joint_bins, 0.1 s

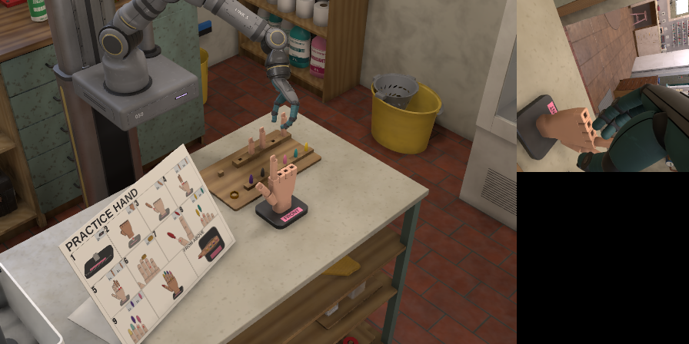R joints -29 36 1 85 -57 49 54, 570 157 219, 1 -48 -88, 100 2 0, 27, tips 13 19 104, 18 59 106, 3 59 106. Torso joints 592. Base. Camera 1618 -879 1251, -57 52 -63, 67 74 0

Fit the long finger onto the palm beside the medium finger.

118 129 129 130 125 134 139 87 128 128 128 128 128 128 128 128 128 128 128 128 128
